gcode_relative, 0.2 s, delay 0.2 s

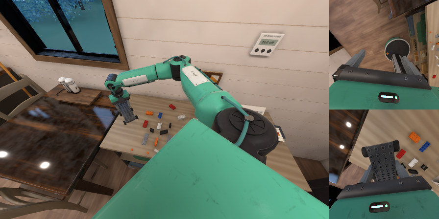R 668 -228 235, 0 -1 -100, -23 -97 1, 63. L 391 374 500, 0 0 -100, 0 -100 0, 110. Base. Head -46 49. Camera 110 -55 798, 46 -47 -75, -72 -70 0

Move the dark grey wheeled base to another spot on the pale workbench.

T1 G91 G1 X-0.8 Y0.0 Z-50.4 A0.0 B0.0 C0.0 S50.0
